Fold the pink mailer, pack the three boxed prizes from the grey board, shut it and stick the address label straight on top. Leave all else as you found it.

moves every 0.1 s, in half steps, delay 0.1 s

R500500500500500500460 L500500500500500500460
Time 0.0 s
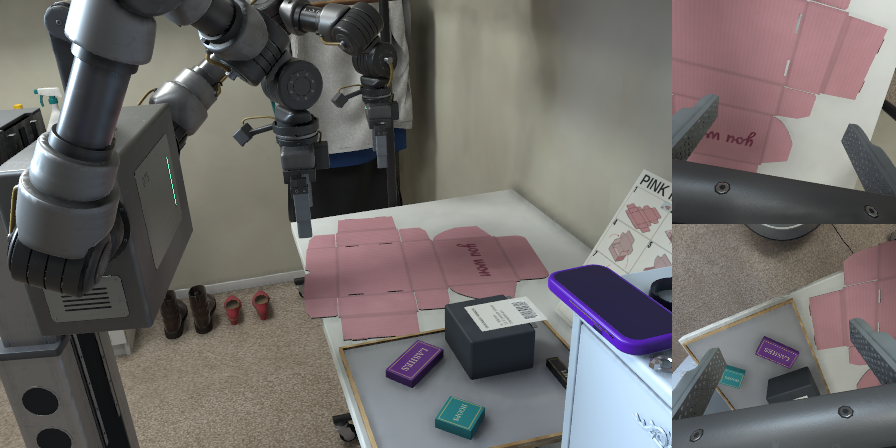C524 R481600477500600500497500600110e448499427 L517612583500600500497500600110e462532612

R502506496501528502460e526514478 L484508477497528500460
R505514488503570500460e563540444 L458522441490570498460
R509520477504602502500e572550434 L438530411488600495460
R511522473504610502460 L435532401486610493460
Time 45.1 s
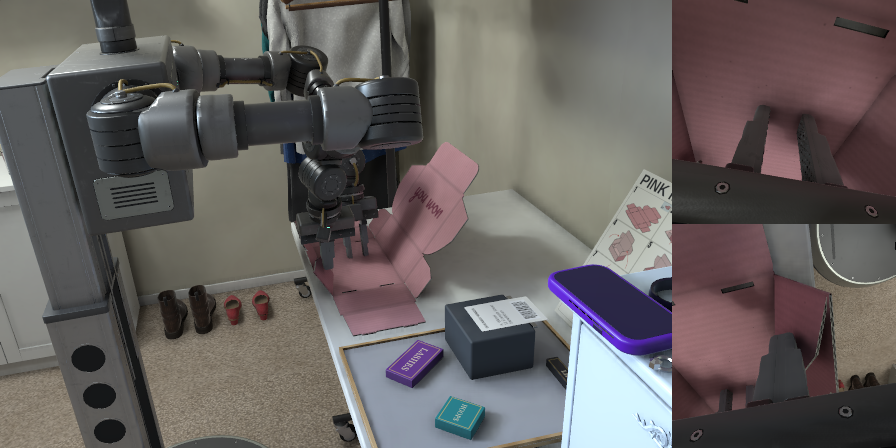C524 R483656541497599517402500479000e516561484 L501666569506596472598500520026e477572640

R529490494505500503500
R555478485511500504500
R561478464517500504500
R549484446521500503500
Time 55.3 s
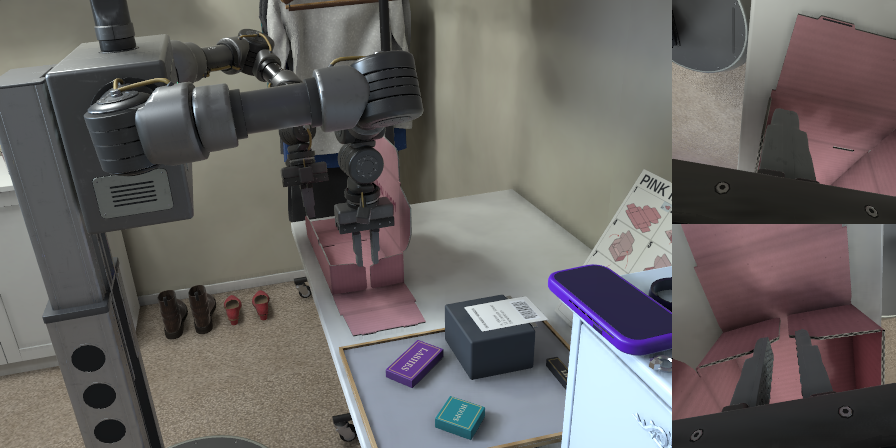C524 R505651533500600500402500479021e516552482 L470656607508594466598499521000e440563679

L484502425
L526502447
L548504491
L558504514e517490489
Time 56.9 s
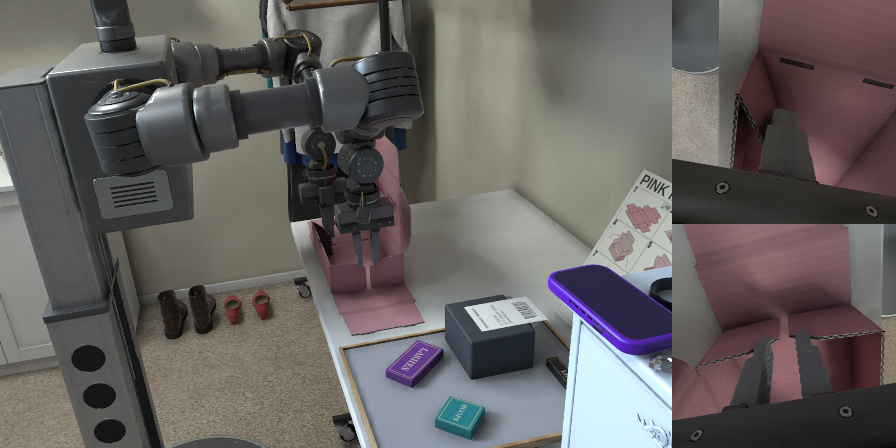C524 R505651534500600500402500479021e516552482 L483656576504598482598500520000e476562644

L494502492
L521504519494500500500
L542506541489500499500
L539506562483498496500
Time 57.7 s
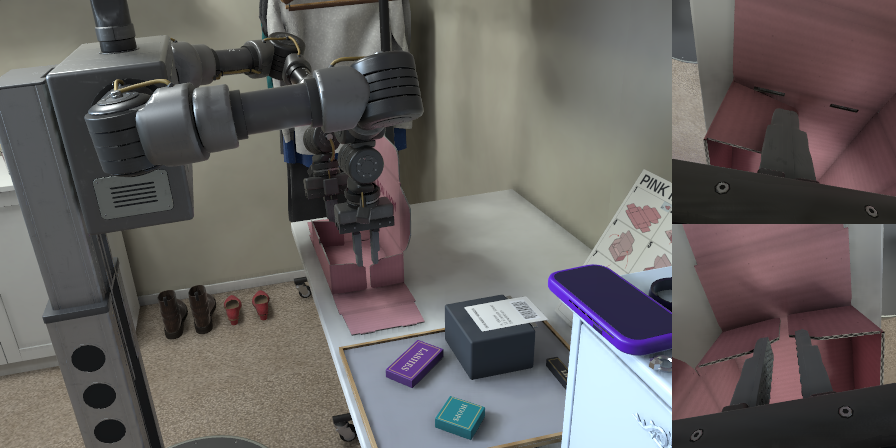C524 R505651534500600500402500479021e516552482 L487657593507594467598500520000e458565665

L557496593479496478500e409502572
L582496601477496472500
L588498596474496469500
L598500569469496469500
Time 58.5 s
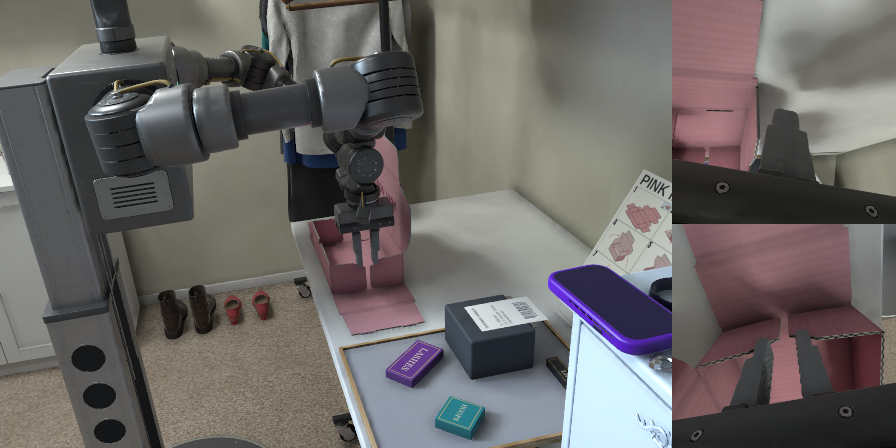C524 R505651534500600500402500479021e516552482 L517656610536572441593476528000e443575676

hold
hold
hold
hold
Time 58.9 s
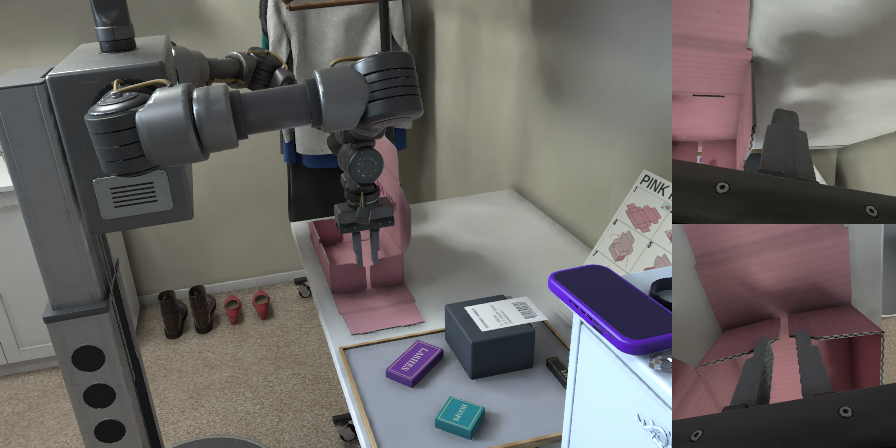C524 R505651534500600500402500479021e516552482 L518656606537572441593476529000e445575674

hold
hold
L506504498
hold
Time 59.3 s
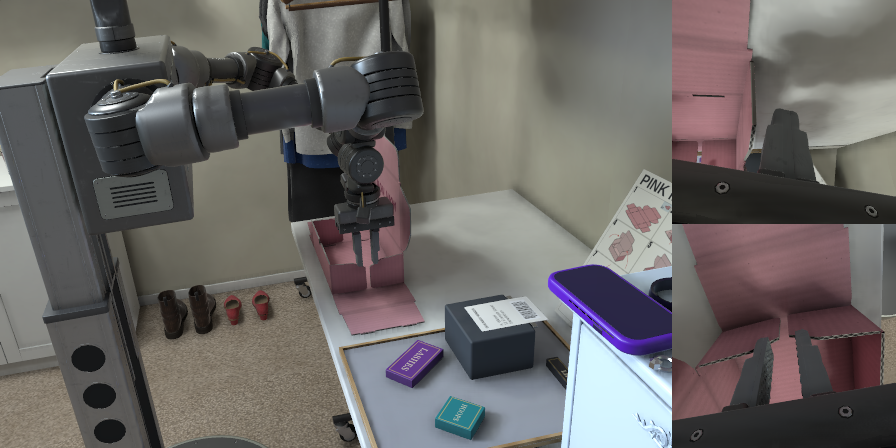C524 R505651534500600500402500479021e516552482 L518656606537572441593476529000e445575674

hold
hold
L480502504501496489500
L455502506503492479500
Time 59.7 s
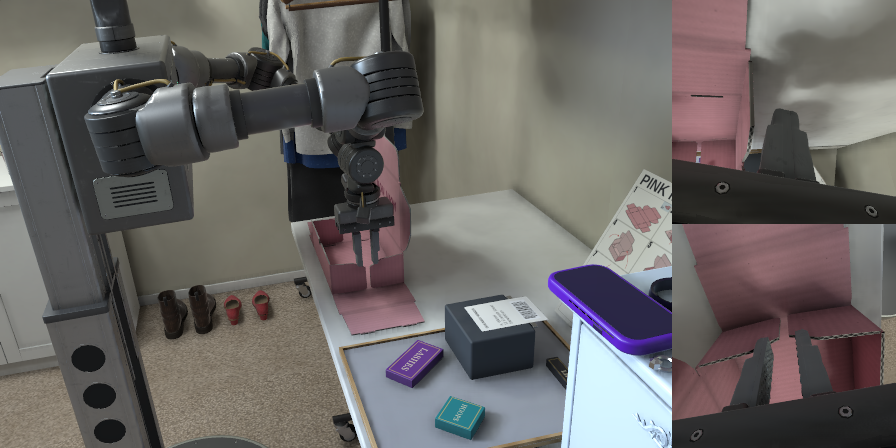C524 R505651534500600500402500479021e516552482 L518656606539571441592474530000e443576675

L439504502507490474500
L441500489509490474500
L448502473513490481500
L458502457516492494500
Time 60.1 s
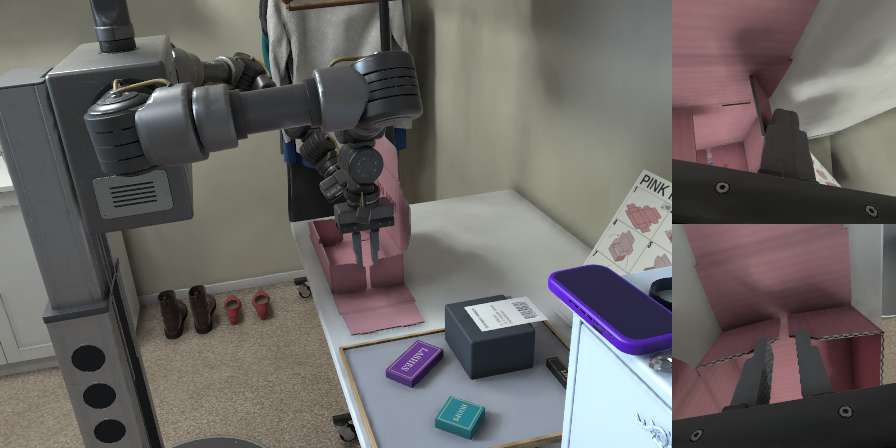C524 R505651534500600500402500479021e516552482 L506656605555566449584457534000e431580681

L472504445517498514500
L481504440523502530500
L493502445533498533500e629450436
L502502449543494526500e651442407
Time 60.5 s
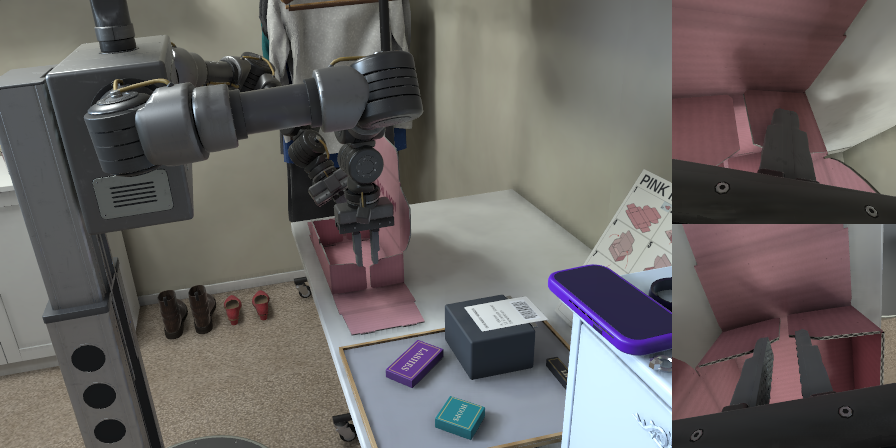C524 R505651534500600499402500479021e516552482 L500657594545581461589464528000e445576674

L508502460550490513500e654444381
L515500469555488503500
L521500469555488493500
L533498465552488485500
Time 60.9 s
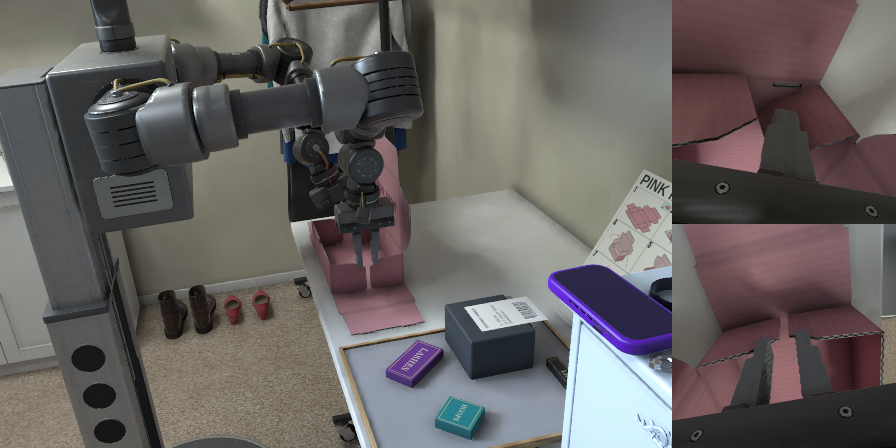C524 R505651534500600499402500479021e516552482 L502657587544590494588459522000e474566646

L550498466536490478500
L559498471522494476500
L544500487510496484500
L516502497502500496500
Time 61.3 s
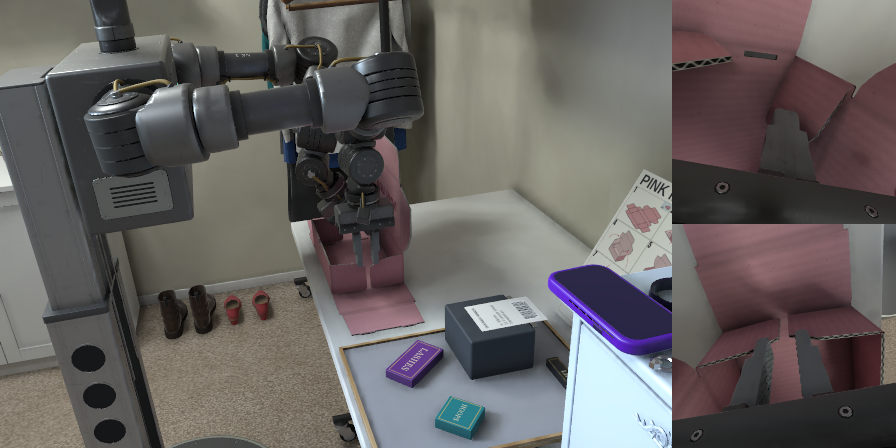C524 R505651533500600500402500479021e516552482 L510656581555583511581444517000e484565625

L479502515492502509500
L452502530482504523500
L448504538468508524500e430500650
L464504538454510520500
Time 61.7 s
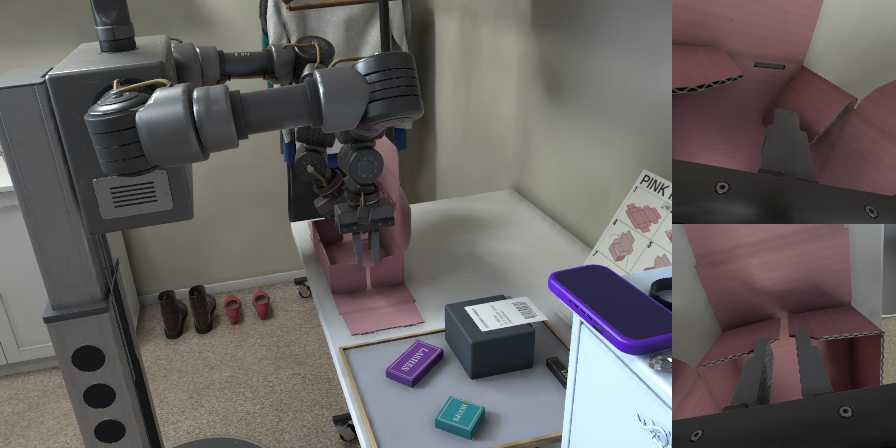C524 R505651533500600500402500479021e516552482 L504657585547589501587454520000e478565638

L481502537447512511500
L491500533446514501500
L499498540449512486500
L500496550458510478500
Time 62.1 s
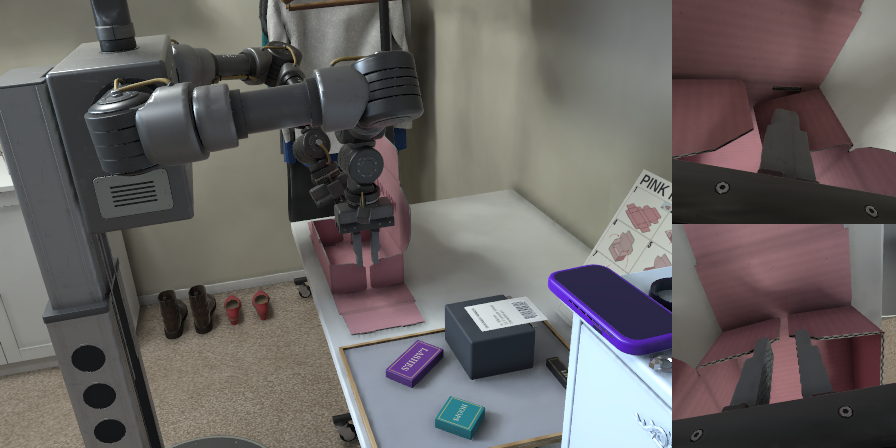C524 R505651534500600500402500479021e516552482 L501657592543584467590465527000e452574670

L491494560490520485500
L479492559521536498500
L477492553539546506500e514438504
L478496552542548509500
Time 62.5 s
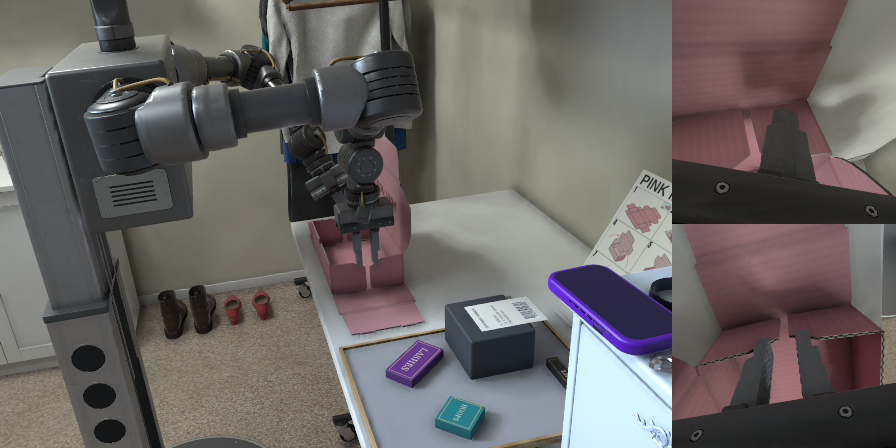C524 R505651534500600500402500479021e516552482 L497655603540584464591460506000e441570678

L484500550539552506500
L490506550535556504500
L496510548534558503500
L500510547531558503500
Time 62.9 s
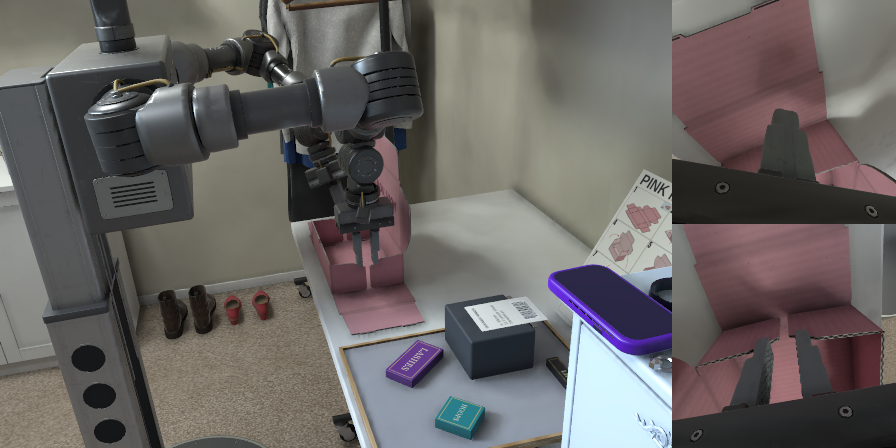C524 R505651534500600500402500479021e516552482 L494656613526593474586465462000e445563676

L502510546528560502500
L502510546527562504500e522474486
L502510546525560505500e528474484
L503510544524560506500e527474482
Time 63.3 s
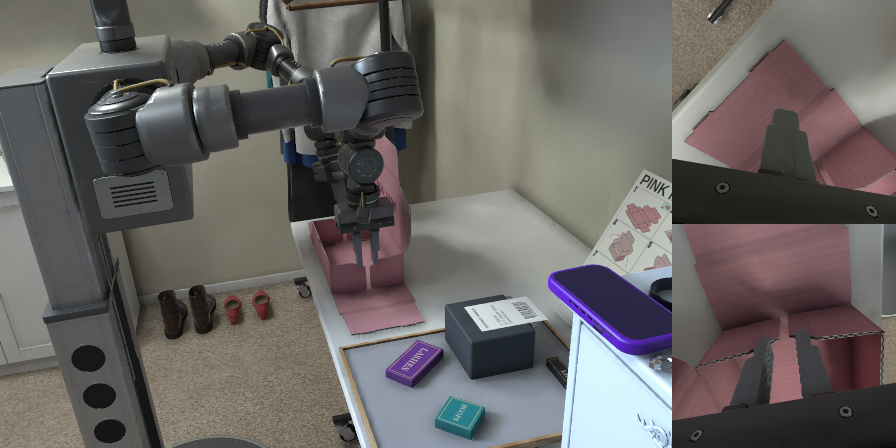C524 R505651534500600500402500479021e516552482 L494657622515597483562477425000e449558673

L502510546522562508500
L502508546521562509500
L500508544517562511500e518500487
L502508540515558511500e517504489
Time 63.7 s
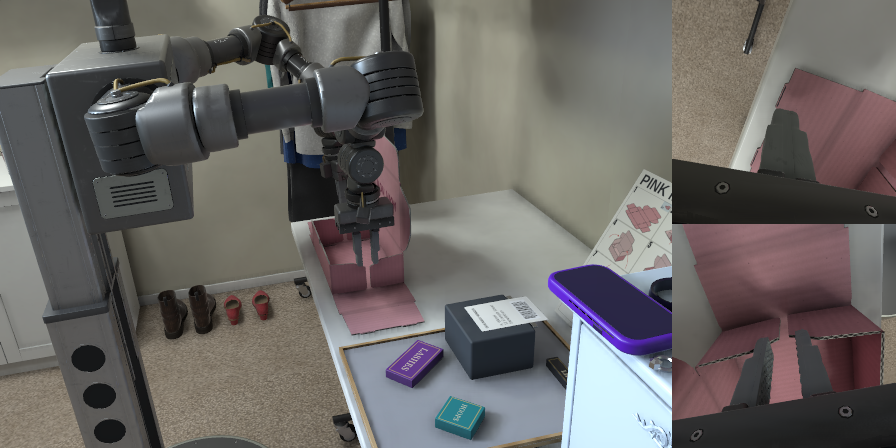C524 R505651534500600500402500479021e516552482 L494659631505600493526492404000e453555670

L502506527509540508500
hold
hold
hold
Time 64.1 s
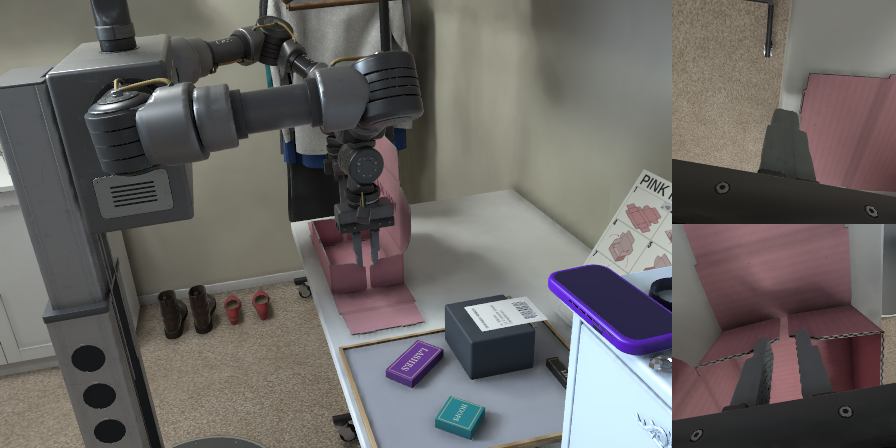C524 R505651534500600500402500479021e516552482 L494659635500600496508496400000e455556669

L509526498500502500500
L516548497
L515550496
L509532495
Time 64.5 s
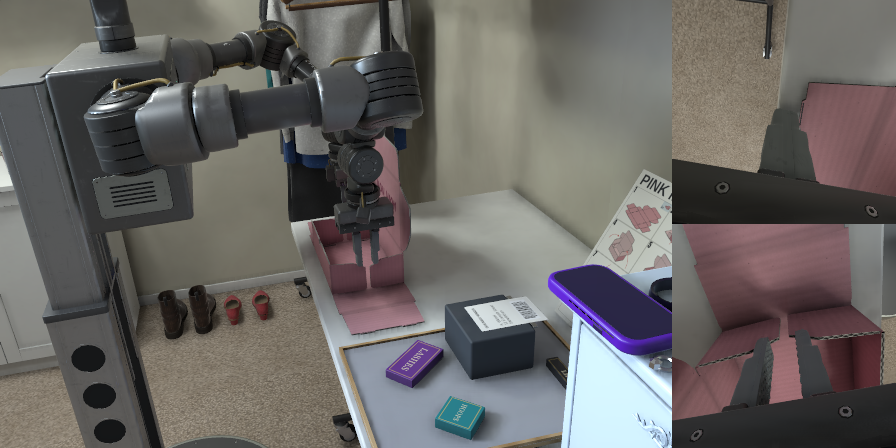C524 R505651534500600500402500479021e516552482 L496666634500600496507496400000e457560667

L505514493
L504508492
L504508489
L506506485
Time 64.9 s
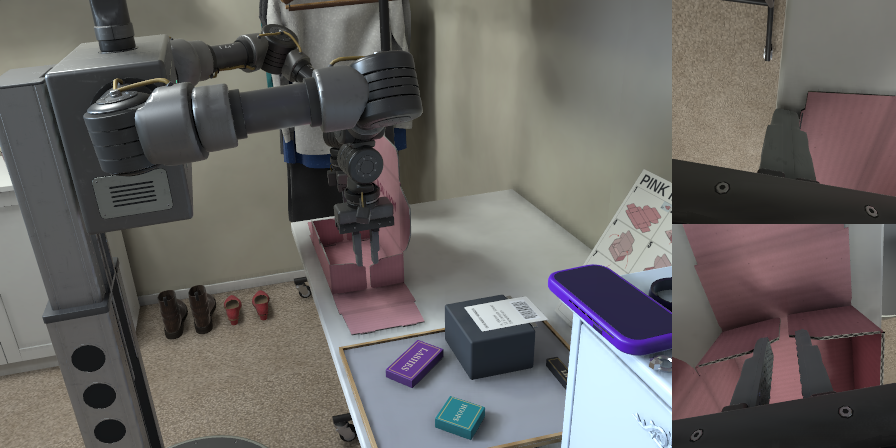C524 R505651534500600500402500479021e516552482 L496667634500600497508497400000e458561666

L504500483498502494500
L504492489500502487500
L504488492498502476500
L504484492500500466500
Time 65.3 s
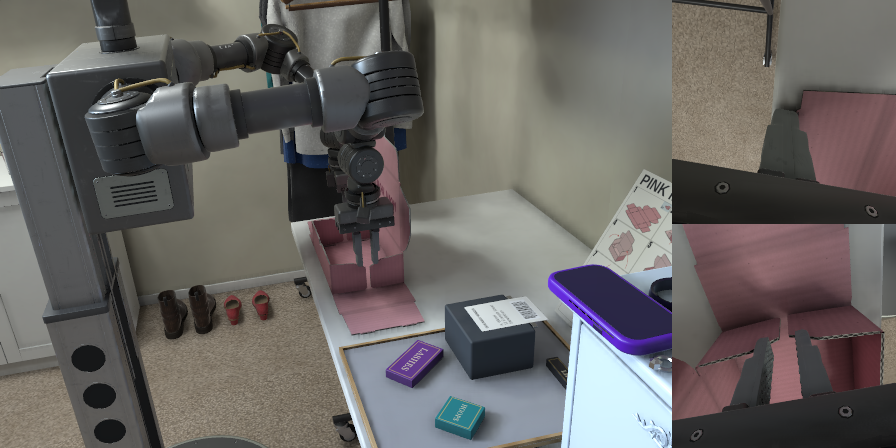C524 R505651534500600500402500479021e516552482 L496666633509600498507498400000e455560669

L502486490501500460500
L504488492502498462500
L502494490501488473500
L502496490500476484500
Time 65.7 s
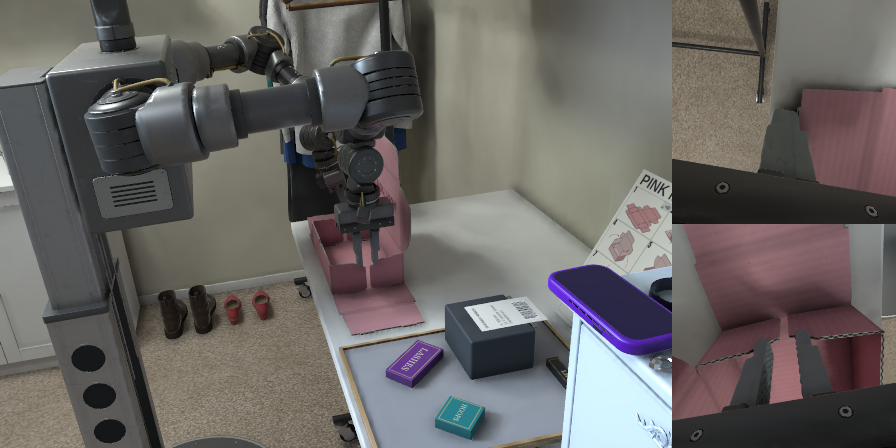C524 R505651534500600499402500479021e516552482 L496664633532595501509498400000e446563675

L502498490500474487500e504506499
L502494490500478484500e502504499
L504478489500488482500
L504460483502496480500
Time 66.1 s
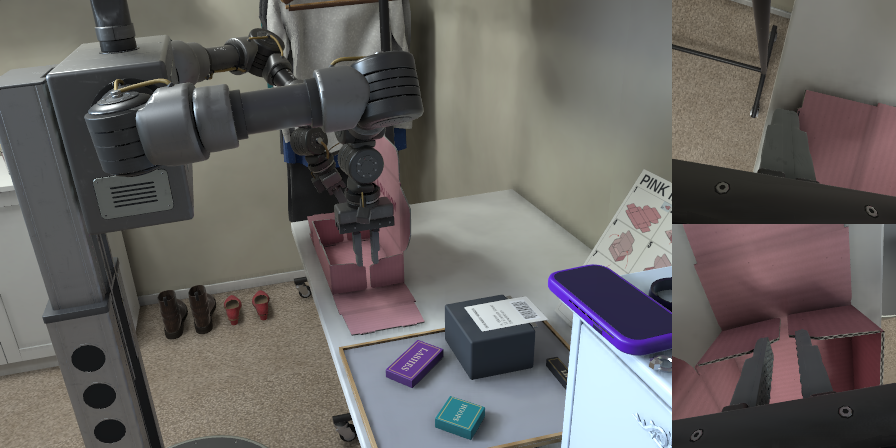C524 R505651534500600500402500479021e516552482 L496662632541591508524498403000e447563675

L508444472503500482500
L511438460503500485500
L513438447500504487500
L515448437497506490500e542468470
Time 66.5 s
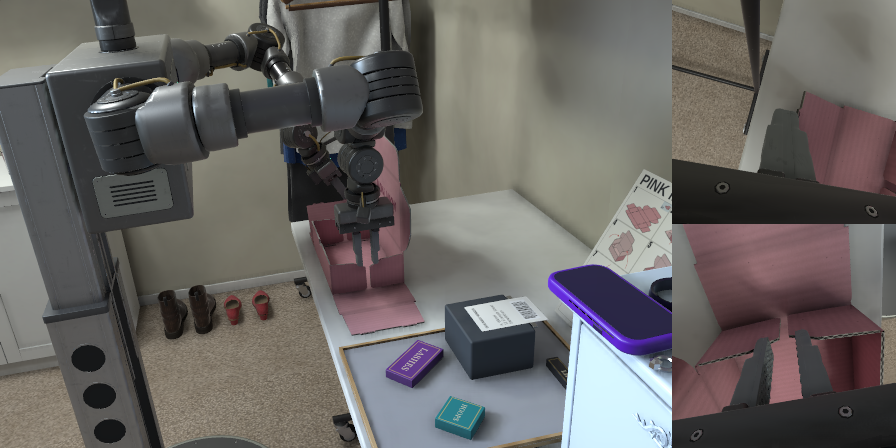C524 R505651534500600500402500479021e516552482 L497650626551585510523497403000e450558673

L517466436494512492500e530480477
L515488440488516495512
L510534465482520497500
L506572495476522497500
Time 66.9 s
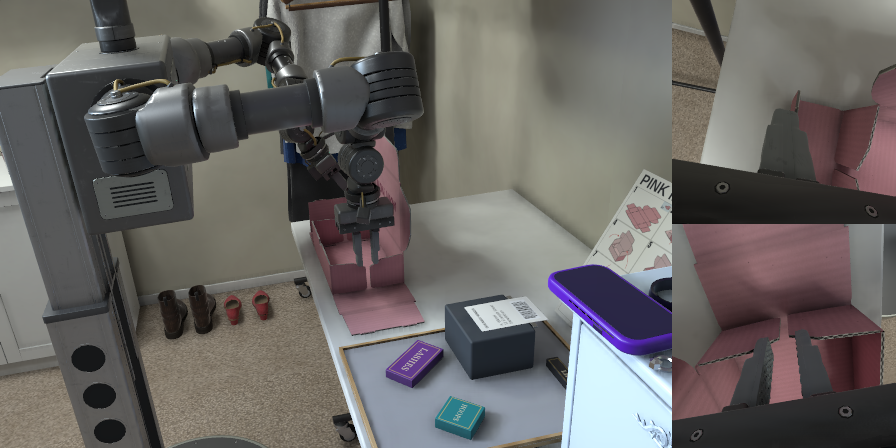C524 R505651534500600500402500479021e516552482 L500648615555583499514489402011e450560672

L505550506475520495500
L510496494475516492514
L514462470478514492500
L517462455481514495511
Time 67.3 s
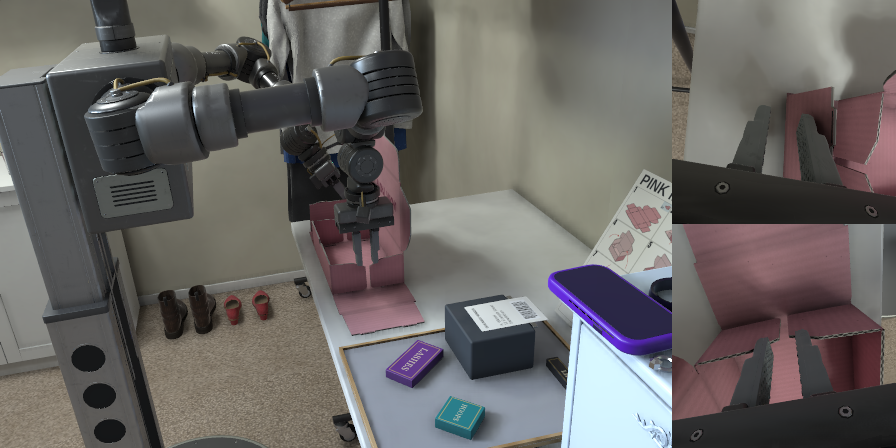C524 R505651534500600500402500479021e516552482 L501651614557580479502473404025e436568681

L520472449483512496500e509494495
L520482446483510496512
L521494441483510496500
L520504434483510499500
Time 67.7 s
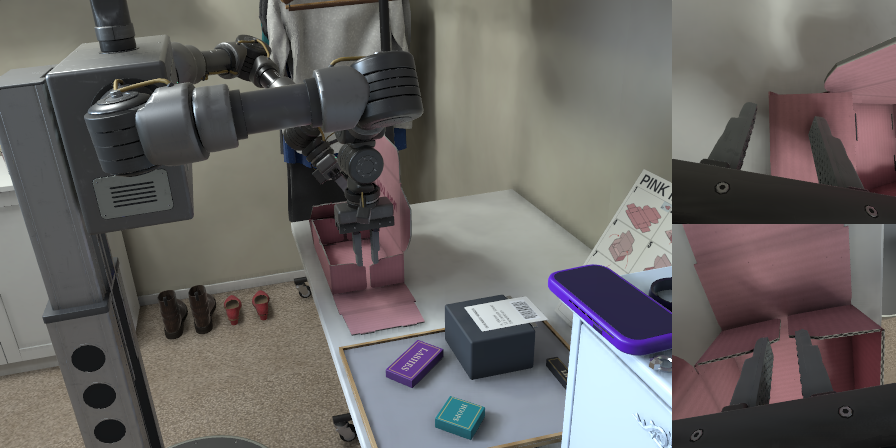C524 R505651534500600500402500479021e516552482 L504646603557575466493463407047e438568679

L514510442486502499500
L502512456489490499500
L493516470491482502500
L488518471493482504503
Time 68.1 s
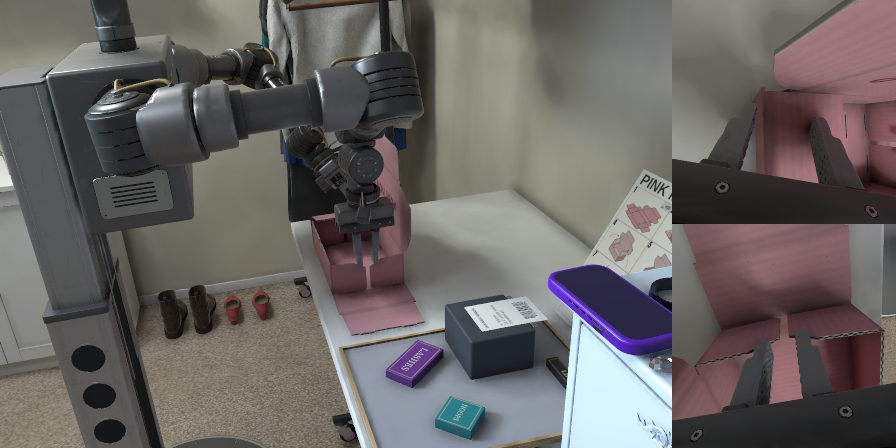C524 R505651534500600500402500479021e516552482 L505648594559571462497455411048e442574676

L494514474497486503500
L499510477505492503488
L501508483516494507500
L502508490529492510500e590458440
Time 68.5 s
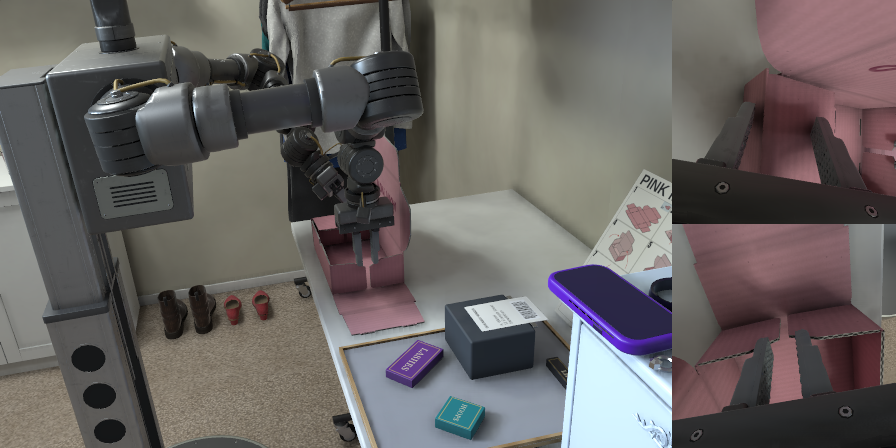C524 R505651534500600500402500479021e516552482 L504650589560574468505457410049e449575672

L503512495537490510500e617440412
L504514499540488511500e628434382
L506522500542488509500e627444356
L507528502542488509494e610462339
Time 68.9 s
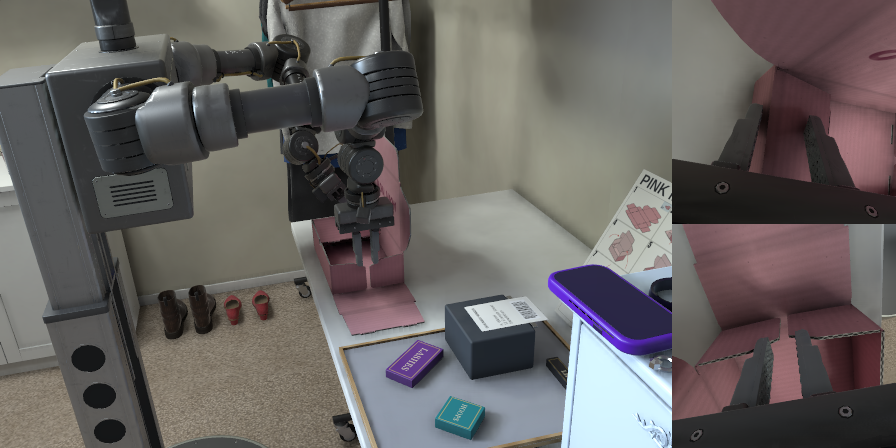C524 R505651534500600500402500479021e516552482 L503652588556582492513481403038e471564651

L509536505538488508500e584488354
L509548505529490507490e551516389
L505542509515494503467e523524449
L504524507501498502500e500516503
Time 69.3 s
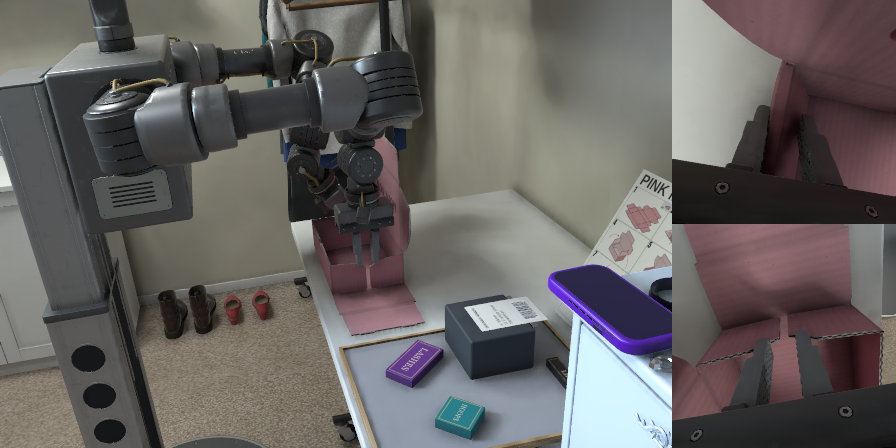C524 R505651534501600500402501479022e516552482 L504657590554583512519502402022e482563630

L502514509488502502500e474512550
L501510510484504500500e462514579
L501506510487504500500e467512567
L502504509e483506533
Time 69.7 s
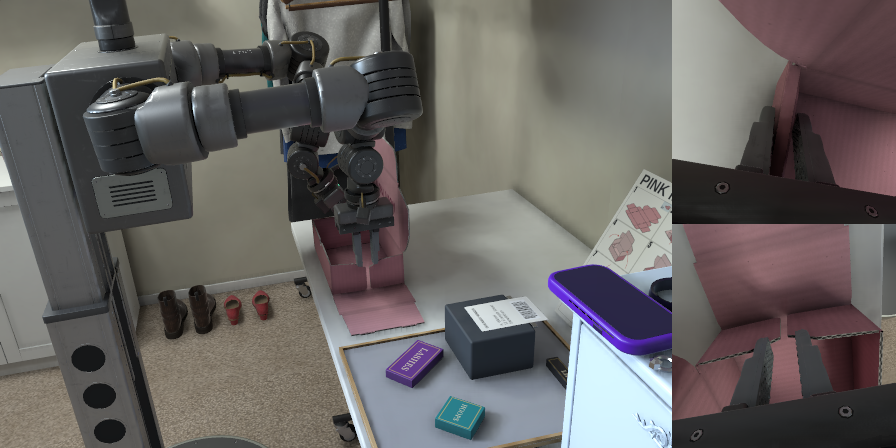C524 R505651534500600500402500479022e516552482 L504657591556583504517493402017e478564639

Le496500508
hold
L502508506508498504500
L502510506517496504500
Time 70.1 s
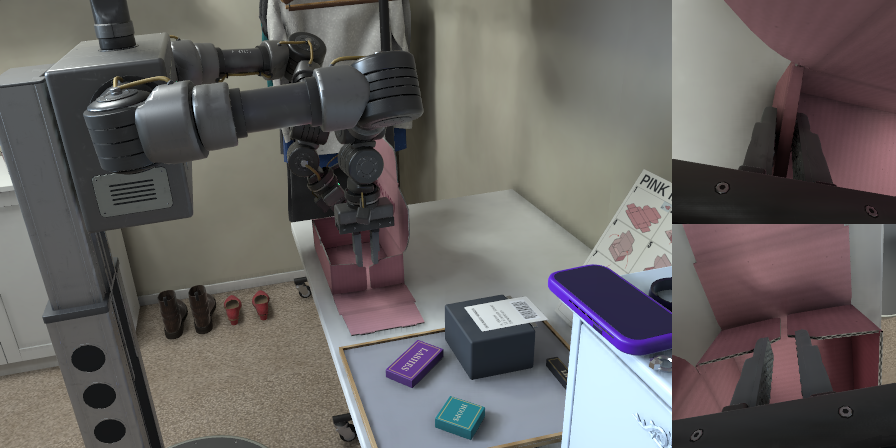C524 R505651534500600500402500479021e516552482 L504657591555583503517492402015e477564642

L502510506517496504500
hold
hold
hold
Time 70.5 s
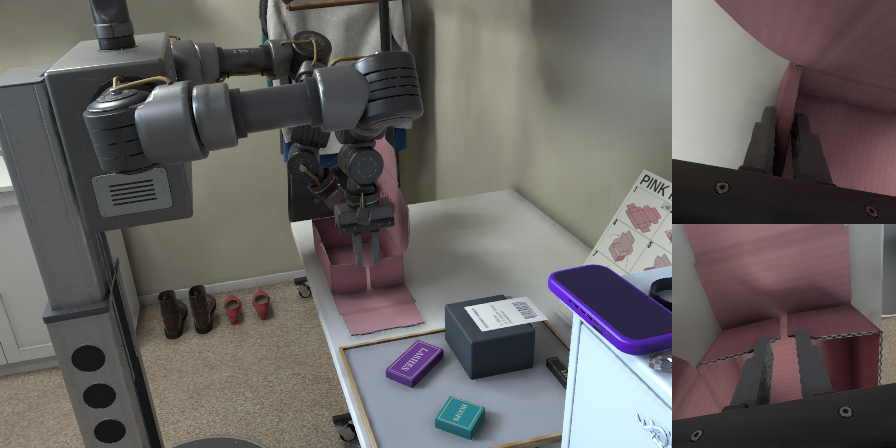C524 R505651533500600500402500479021e516552482 L504657591554584508519497402015e480563636

L502508506496502501500
L502506506489504499500
hold
hold
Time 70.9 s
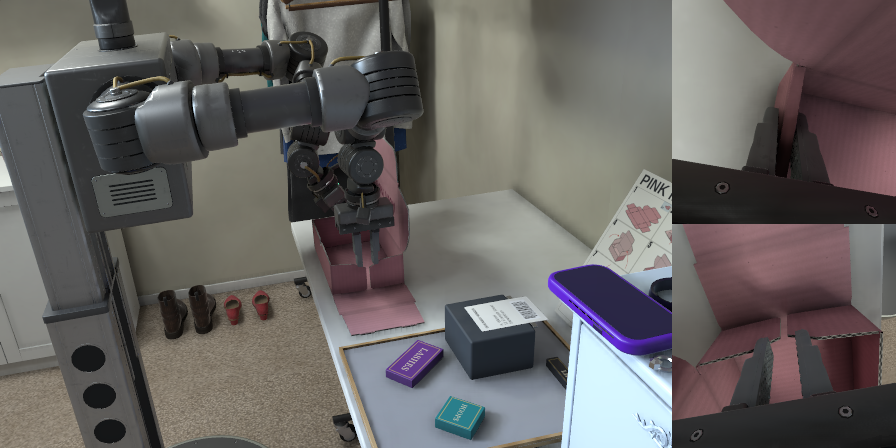C524 R505651533500600500402500479021e516552482 L504657591555583503518492402011e477564642

L503508503508500504500
L503510503514498504500
L503510503513498503500
L503510503507498502500
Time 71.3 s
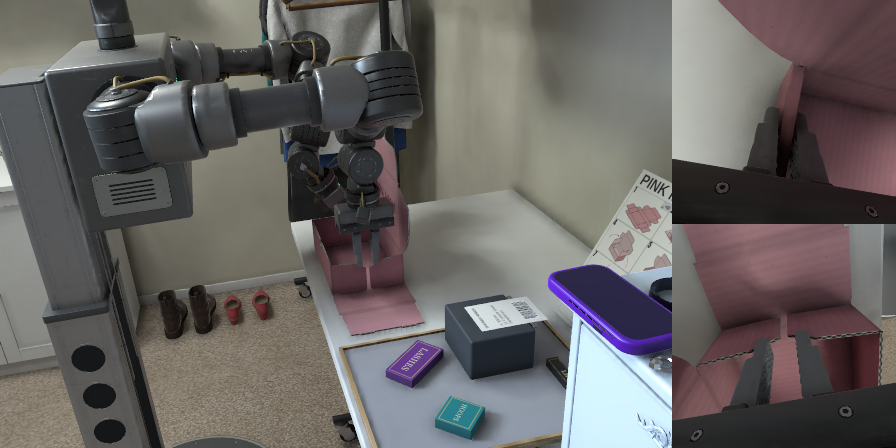C524 R505651533500600500402500479021e516552482 L504657591554584509519498402011e480563636

hold
hold
hold
hold
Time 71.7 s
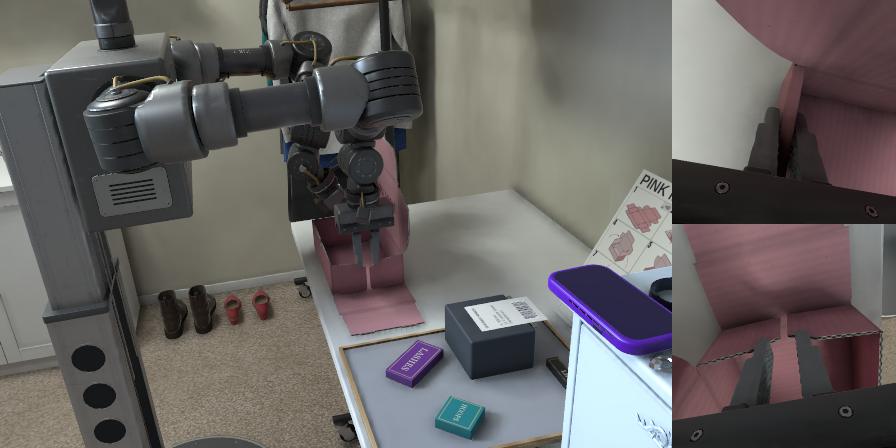C524 R505651533500600500402500479021e516552482 L504657591554584509519499402010e480563635

R500502500500502500500
R502488499500502500478 L503510503501500502510
R505474491501494502500
R510464478501482502500
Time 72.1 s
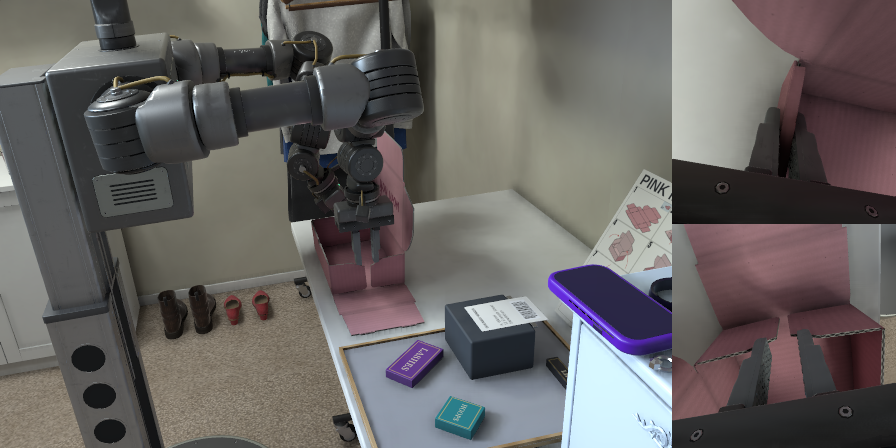C524 R505649533500600500402500479022e516550481 L504657592554584510519499402017e480563634

R519474458500462500500
R522492439500446500500 L500502500
R526504428500436500500 L500508500500500500490
R527508430500434500500e500488438 L500516500
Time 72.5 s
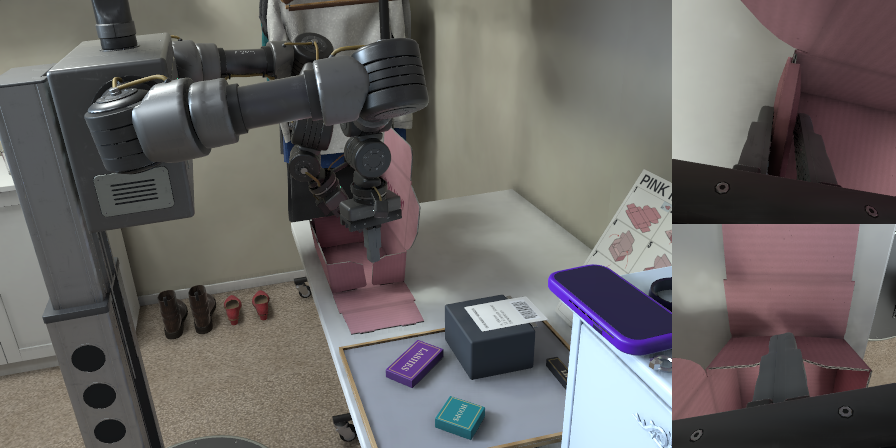C524 R509646524500600500412500453000e516546473 L504658592554584510519499402020e480564635

R530512436500434500500e498490444 L500522500
R528518443500434500500e497496447 L500524500
R526524447501434502500e497506453 L500526500501500502500
R527528451503434500500e496508459 L500528500
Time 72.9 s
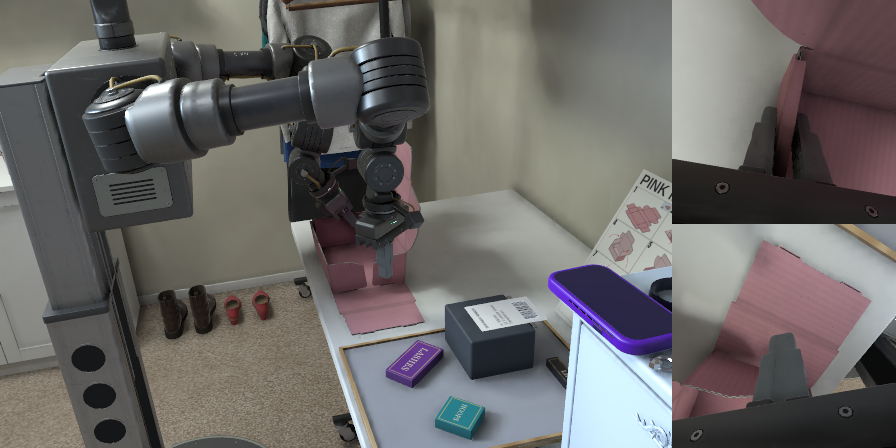C524 R514649510500600500447500415000e516545459 L504660592555583510519499402015e480566635

R530532454503432500500e496522449 L500528500500500503495
R528532456502432499500e495532447 L500528500500500503504
R527532454502432499500 L500528500
R528530456503434500500e492524457
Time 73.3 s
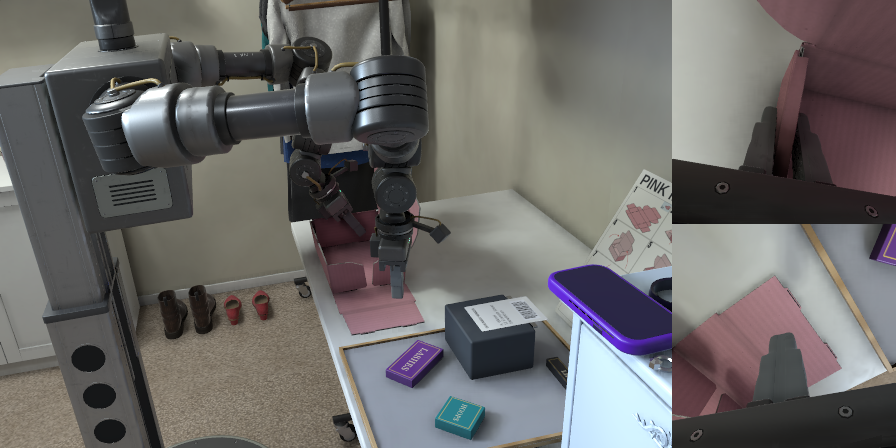C524 R519655501500600502490502400000e515550450 L504661592553584510519500402015e480567635

R527530454503434500500e491526455 L503518500
R525530458502438499500e492522462 L503510500500500500490
R517520473502460499500e493514477
R508508491500482500500 L503508500502500499494
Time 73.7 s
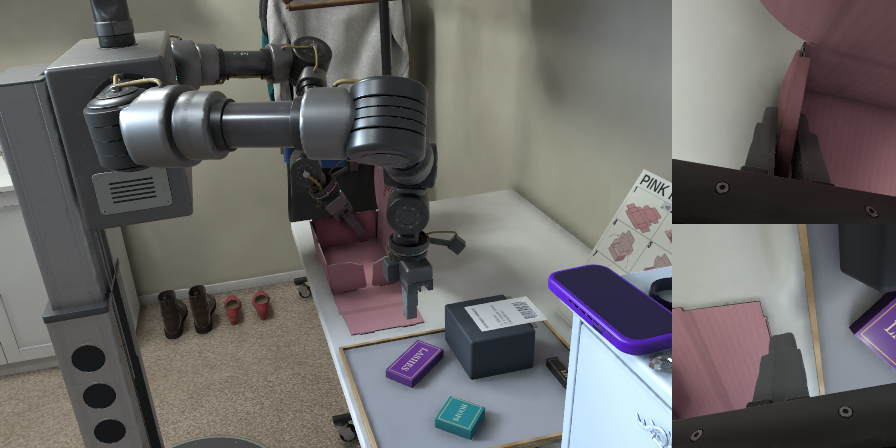C524 R523660492499600503529503404000e513554443 L504661592553584510519499402012e479566636

L502508499503500497494
L502508499503500497494
L502508499503500497495
R502502499
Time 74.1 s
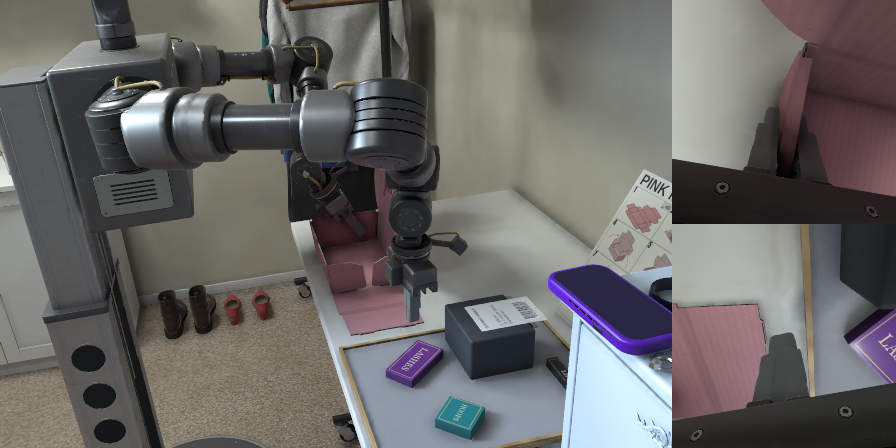C524 R524660493499600503531503405000e513554443 L504661592553585510519500402010e480566635

hold
hold
hold
hold
hold
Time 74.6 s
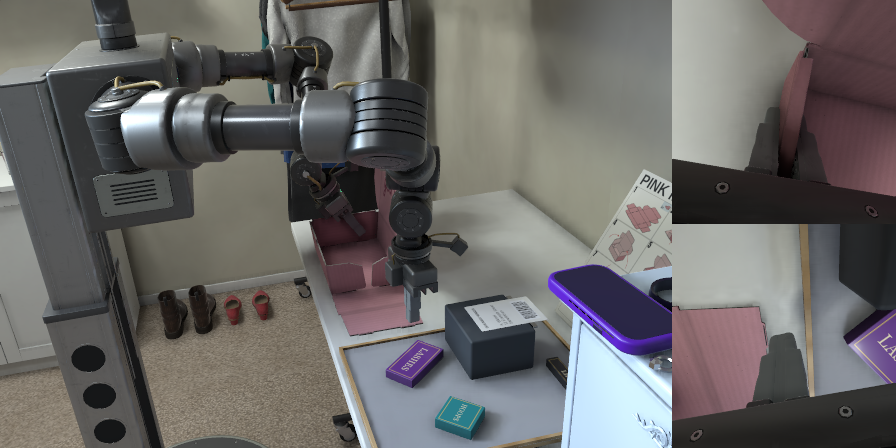C524 R524660492499600503531503405000e513554442 L504661592552585510519500402009e480566635

R497500500 L503508500500500497500
hold
hold
hold
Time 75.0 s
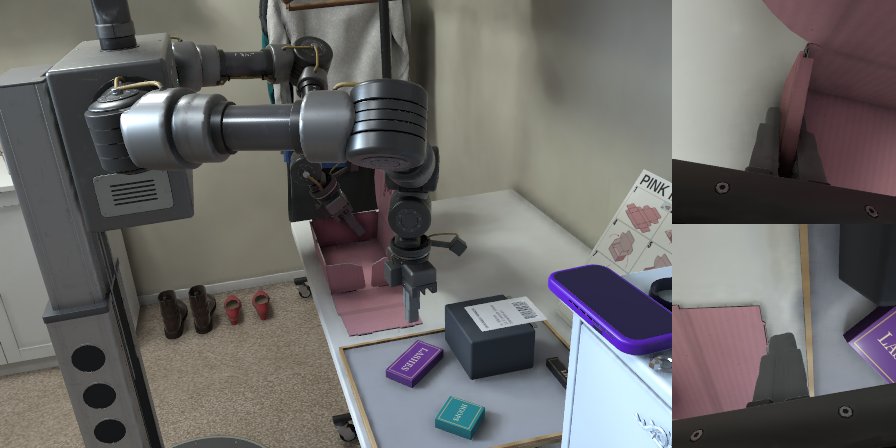C524 R523660492499600503531503405000e513554442 L504661592552585510519500402009e480566635

L501500502500500500500
hold
hold
hold
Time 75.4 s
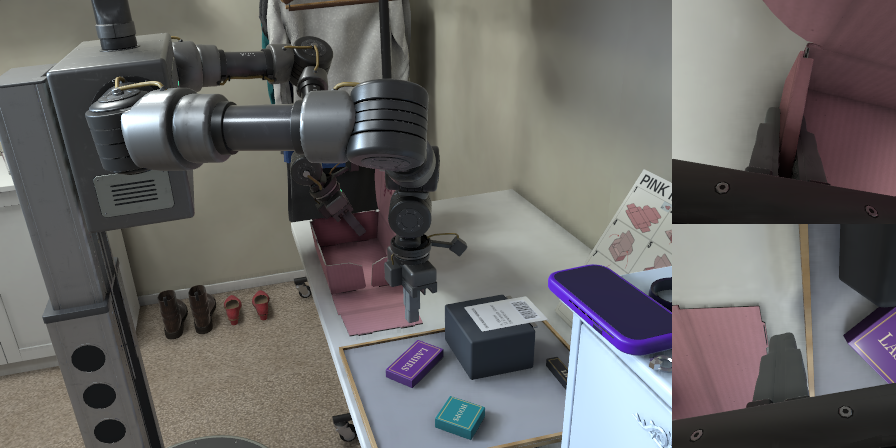C524 R523660492499600503531503405000e513554442 L504661592552585510519500402009e480566635

hold
L500500500500500500508
hold
hold
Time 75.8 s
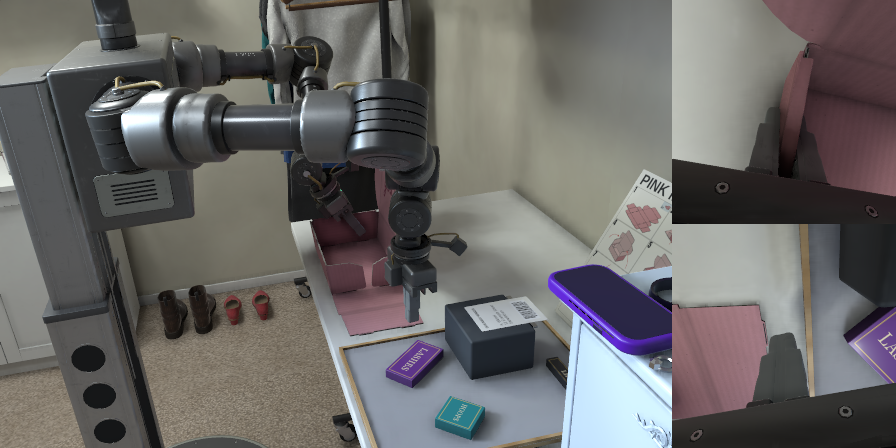C524 R523660492499600503531503405000e513554442 L504661592552585510519500402009e480566636

hold
L502502499
L502506499500500497500
L502510499502498496500
L500514500
L500518500
L500520500
